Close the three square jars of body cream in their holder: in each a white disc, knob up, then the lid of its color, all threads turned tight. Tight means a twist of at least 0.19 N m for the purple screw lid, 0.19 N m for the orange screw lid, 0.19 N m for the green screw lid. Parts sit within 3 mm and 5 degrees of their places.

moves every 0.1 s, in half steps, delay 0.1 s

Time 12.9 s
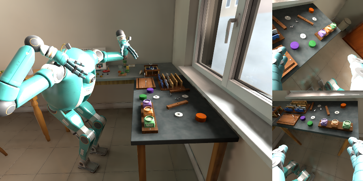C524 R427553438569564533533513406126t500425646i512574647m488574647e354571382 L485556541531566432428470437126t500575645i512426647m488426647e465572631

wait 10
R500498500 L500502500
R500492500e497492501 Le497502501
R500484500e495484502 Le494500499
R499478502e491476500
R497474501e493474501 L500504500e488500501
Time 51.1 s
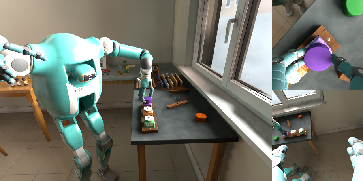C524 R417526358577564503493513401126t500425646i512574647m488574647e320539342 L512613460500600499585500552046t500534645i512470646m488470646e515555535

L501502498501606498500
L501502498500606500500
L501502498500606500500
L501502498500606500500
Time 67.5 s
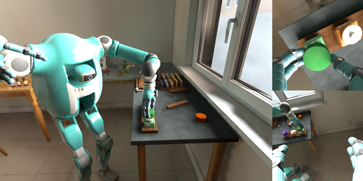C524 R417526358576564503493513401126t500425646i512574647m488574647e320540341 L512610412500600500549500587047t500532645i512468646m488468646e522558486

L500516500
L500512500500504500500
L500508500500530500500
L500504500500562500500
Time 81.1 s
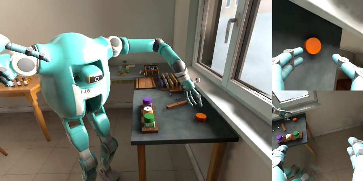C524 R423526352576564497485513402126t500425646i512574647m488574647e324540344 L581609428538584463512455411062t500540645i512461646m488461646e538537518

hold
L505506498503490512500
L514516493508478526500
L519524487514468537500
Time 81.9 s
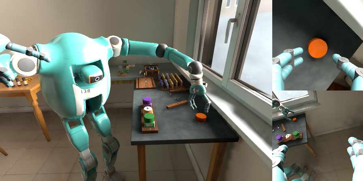C524 R422526352576564497485513402126t500425646i512574647m488574647e324540343 L587617424508599492561489421062t500540645i512461646m488461646e543545494

L514536489520470524500
L509536495512482512500
L504534500
L503530503
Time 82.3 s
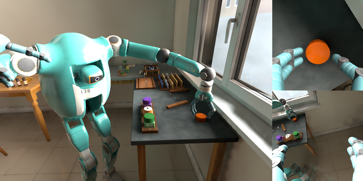C524 R422526352576564497485513402126t500425646i512574647m488574647e324540343 L588624424500600500569500428062t500540645i512461646m488461646e542550480

L501522503500500500500
L502510501
L501504498
hold
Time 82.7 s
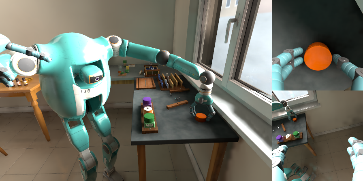C524 R422526352577564497485513402126t500425646i512574647m488574647e324540344 L588627424500600500569500428062t500540645i512461646m488461646e541551480

hold
L502500501500498500500t500496500i500504500m500504500
L502498501t500488500i500512500m500512500
L501498498500498500500t500488500i500512500m500512500
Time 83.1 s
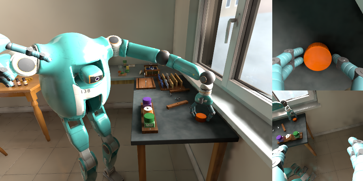C524 R422526352577564497485513402126t500425646i512574647m488574647e324540344 L588627424500600500570500428054t500536645i512465647m488465646e541551479

L500496500t500496500i500502500m500503500
L500476500t500491498i500505499m500505499
L495450502500496500500t500481494i500513497m500512497
L467430505500478500500t500474491i500519495m500519495
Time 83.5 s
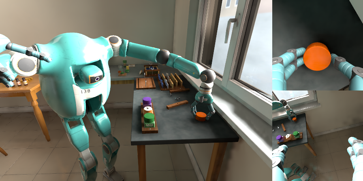C524 R422526352577564497485513402126t500425646i512574647m488574647e324540344 L588621424500600500571500430048t500532645i512467647m488467647e542548481

L435426513500456500500t500476492i500519495m500519495
L411442520500438500500t500475492i500522494m500522494
L393462521502426501500
L386474522501420503500
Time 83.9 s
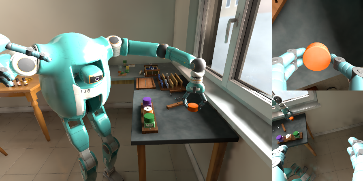C524 R422526352577564497485513402126t500425646i512574647m488574647e324540344 L570609427501600500594499466047t500531645i512468646m488467646e543542497

L384478521499420502500
L383484523501418503500
L383488523501418503500
L386490522499420502500
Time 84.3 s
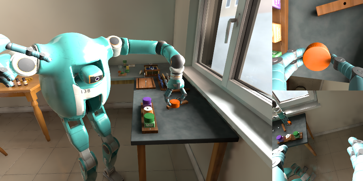C524 R422526352577564497485513402126t500425646i512574647m488574647e324540344 L545605432501600500597499525047t500531645i512468646m488467646e542539506

L391492520499426502500
L414494517501440503500
L441498511501458503500
L470500504499478502500
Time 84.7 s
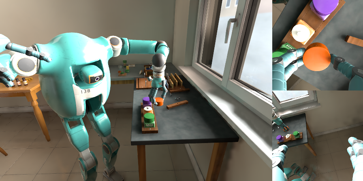C524 R422526352577564497485513402126t500425646i512574647m488574647e324540344 L526603435500600500576500565047t500531645i512468646m488467646e541540508

hold
hold
hold
L485502500500498500500
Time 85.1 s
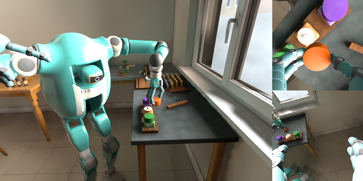C524 R422526352577564497485513402126t500425646i512574647m488574647e324540344 L524603435500600500574500567047t500531645i512468646m488467646e541540508

L466506503500494500500
L452512505500492500500
L447518505502492501500
L461526505502494501500e499518487
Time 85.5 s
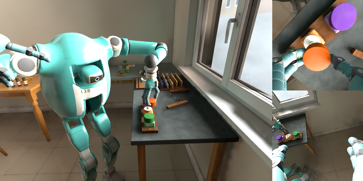C524 R422526352577564497485513402126t500425646i512574647m488574647e324540344 L515606436500600500571500571047t500531645i512468646m488467646e541544506

L478530501500496500500
L492526499
L498522499
L500518500
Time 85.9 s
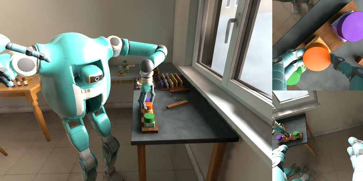C524 R422526352577564497485513402126t500425646i512574647m488574647e324540344 L512612436500600500569500572047t500531645i512468646m488467646e541547505

L500514500500506500500
L500508500500532500500
L500502500500562500500
L500502500500586500500
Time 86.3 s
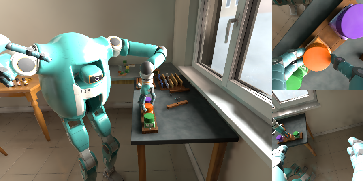C524 R422526352577564497485513402126t500425646i512574647m488574647e324540344 L512613436500600500584500554047t500532645i512468646m488468646e541547505

L500502500500600500500
L500502500502604501500e505482493
L498502499503604499500
L498502499501606498500
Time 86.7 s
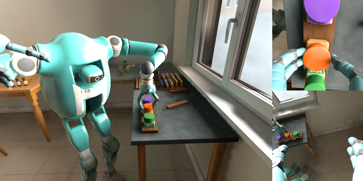C524 R422526352576564497485513402126t500425646i512574647m488574647e324540344 L513613436500600500598500481047t500532645i512468646m488468646e542544504

L498502499500608500500
L498502499500606500500
L498502499500606500500
L498502499500606500500e504484495
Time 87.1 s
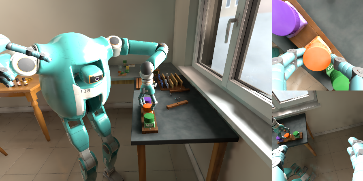C524 R422526352577564497485513402126t500425646i512574647m488574647e324540344 L512614436500600500554500416047t500532645i512468646m488468646e542542503

L498502499500606500500
L497502501500606500500
L497502501500606500500
L497502501500606500500
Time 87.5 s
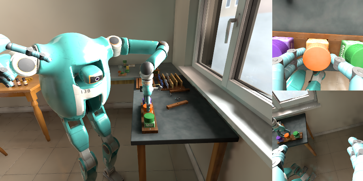C524 R422526352577564497485513402126t500425646i512574647m488574647e324540343 L512614436500600500479500402047t500532645i512468646m488468646e543540502

L497502501500606500500e502486495
L497502501500606500500
L497502501500606500500
L497502503500606500500
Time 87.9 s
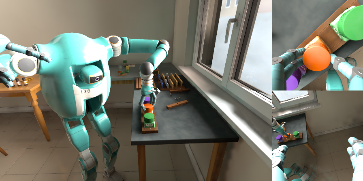C524 R422526352577564497485513402126t500425646i512574647m488574647e324540343 L512614436500600500416500446047t500532645i512468646m488468646e543537501

L497502501500608500500
L497502501500608500500e502486496
L497502501500608500500
L497502497499610502500
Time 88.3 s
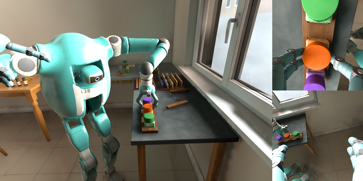C524 R422526352577564497485513402126t500425646i512574647m488574647e325540343 L512614437501600501402501520045t500531645i512466646m488472645e543534501

L494502493499612502500i500526494m500515497
L492506494499612502500i500525495m500513498
L487508494500610504500t500479493i500528494m500511498e502492490
L486510496503610503500
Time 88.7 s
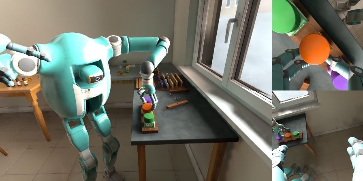C524 R423526352576564497485513402126t500425646i512574647m488574647e324540344 L514613437502600500446501584030t500521642i512463646m488485642e544531501

L486510498503608503500
L479512502503596503500t500490496i500525495m500499501
L487512499501576503500t500492497i500522496m500494503
L490512498501546503500t500492498i500517498m500493503
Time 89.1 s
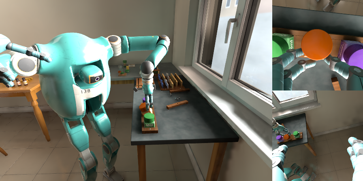C524 R422526352576564497485513402126t500425646i512574647m488574647e324540343 L513613436501600499512501599029t500523643i512466646m488488641e544530501

Lt500491498i500517498m500494503
L489514500501510503500t500490497i500518497
Lt500489497
hold
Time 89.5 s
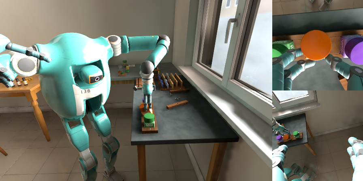C524 R422526352576564497485513402126t500425646i512574647m488574647e324540343 L513613436501600500515500599030t500524644i512466647m488488641e544530500

Lt500491498i500514498m500496502
Lt500497500i500505500m500499501
L493514501499504502500t500501500i500499500m500499500
L492512503499502502500t500502500i500498500m500498500
Lt500503500i500497500m500496501
L495504502499500502500t500505501i500497500m500494502
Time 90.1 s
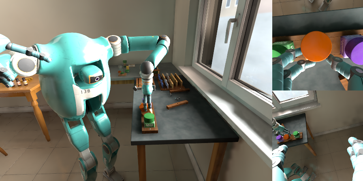C524 R422526352577564497485513402126t500425646i512574647m488574647e324540343 L513613436501600500516500599032t500525643i512463647m488488640e544530500

L495500502t500517502i500488500m500473505
L497500501500498500500t500522502m500465505
L498500499t500515501i500494500m500462504
L500500500t500504500i500502499m500480501
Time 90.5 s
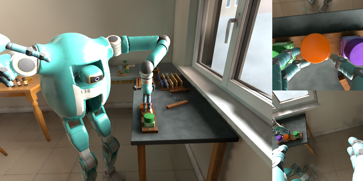C524 R422526352577564497485513402126t500425646i512574647m488574647e324540343 L512613436501600500516500599072t500544645i512453647m488457646e544530499

Li500505500m500499501
Lm500507501
Li500503500
L500500500500496500500t500498500i500502500
